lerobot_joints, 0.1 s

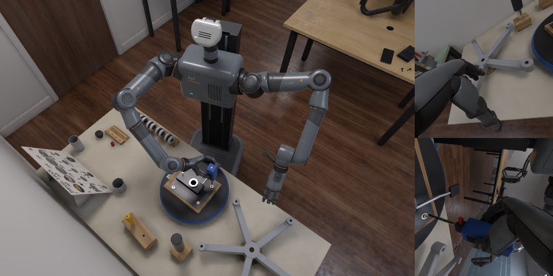R joints 89 38 -116 90 7 49 -14, 440 131 237, 13 83 -54, -99 15 -1, 35, tips 18 20 123, 26 72 125, 6 71 124, -15 71 121. L joints 63 119 -101 115 -92 14 -167, 420 427 201, -1 0 -100, -100 0 1, 96, tips 17 13 122, 29 -106 123, 6 -107 125, -18 -107 121. Torso joints 610. Base. Camera 1021 329 1516, -50 -18 -84, -33 94 -1
{"right_j1.pos": 89.3, "right_j2.pos": 37.6, "right_j3.pos": -116.1, "right_j4.pos": 90.4, "right_j5.pos": 7.2, "right_j6.pos": 49.0, "right_j7.pos": -13.9, "right_grip.pos": 37, "right_thumb_x.pos": 17.7, "right_thumb_y.pos": 19.9, "right_thumb_z.pos": 123.4, "right_index_x.pos": 25.8, "right_index_y.pos": 71.6, "right_index_z.pos": 124.7, "right_middle_x.pos": 5.6, "right_middle_y.pos": 71.4, "right_middle_z.pos": 124.5, "right_ring_x.pos": -14.7, "right_ring_y.pos": 71.0, "right_ring_z.pos": 120.7, "left_j1.pos": 62.5, "left_j2.pos": 118.8, "left_j3.pos": -100.6, "left_j4.pos": 115.4, "left_j5.pos": -91.7, "left_j6.pos": 14.3, "left_j7.pos": -166.6, "left_grip.pos": 100, "left_thumb_x.pos": 16.9, "left_thumb_y.pos": 12.6, "left_thumb_z.pos": 122.0, "left_index_x.pos": 29.1, "left_index_y.pos": -106.0, "left_index_z.pos": 123.5, "left_middle_x.pos": 5.6, "left_middle_y.pos": -106.9, "left_middle_z.pos": 124.6, "left_ring_x.pos": -18.0, "left_ring_y.pos": -107.0, "left_ring_z.pos": 121.0, "t1.pos": 610.5, "forward.pos": 0.0, "left.pos": 0.0, "turn_left.pos": 0.0}

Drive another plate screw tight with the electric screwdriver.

{"right_j1.pos": 90.9, "right_j2.pos": 39.1, "right_j3.pos": -115.6, "right_j4.pos": 92.1, "right_j5.pos": 7.0, "right_j6.pos": 49.1, "right_j7.pos": -12.5, "right_grip.pos": 21, "right_thumb_x.pos": 23.8, "right_thumb_y.pos": 70.9, "right_thumb_z.pos": 98.4, "right_index_x.pos": 23.7, "right_index_y.pos": 41.1, "right_index_z.pos": 112.7, "right_middle_x.pos": 5.6, "right_middle_y.pos": 55.8, "right_middle_z.pos": 119.0, "right_ring_x.pos": -14.9, "right_ring_y.pos": 66.7, "right_ring_z.pos": 119.5, "left_j1.pos": 62.5, "left_j2.pos": 118.8, "left_j3.pos": -100.7, "left_j4.pos": 115.4, "left_j5.pos": -91.8, "left_j6.pos": 14.2, "left_j7.pos": -166.6, "left_grip.pos": 100, "left_thumb_x.pos": 16.8, "left_thumb_y.pos": 12.6, "left_thumb_z.pos": 122.0, "left_index_x.pos": 29.1, "left_index_y.pos": -106.0, "left_index_z.pos": 123.5, "left_middle_x.pos": 5.6, "left_middle_y.pos": -106.9, "left_middle_z.pos": 124.6, "left_ring_x.pos": -18.0, "left_ring_y.pos": -107.0, "left_ring_z.pos": 121.0, "t1.pos": 610.7, "forward.pos": 0.0, "left.pos": 0.0, "turn_left.pos": 0.0}
